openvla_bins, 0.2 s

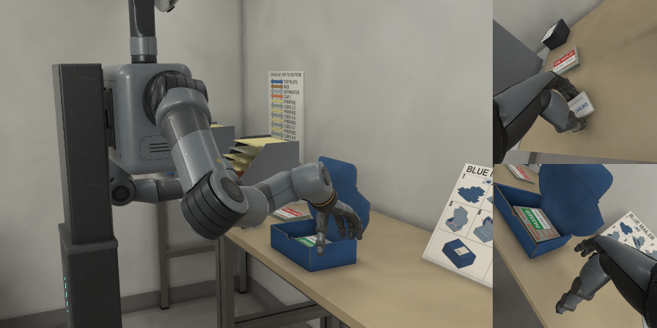R 219 196 1309, 8 97 24, 66 -24 72, 96, tips 17 -16 120, 29 109 122, 6 110 123, -18 110 119. L 11 204 1828, 1 98 18, -70 13 -70, 52, tips 16 -16 124, 27 -83 125, 6 -87 124, -16 -88 121. Base. Camera 1344, -2 -98 -18

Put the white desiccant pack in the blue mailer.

128 128 128 128 128 128 255 128 128 128 128 128 128 128 128 128 128 128 128 128 127 128 128 128 128 83 128 122 127 127 135 127 128 135 128 128 136 128 128 128 128
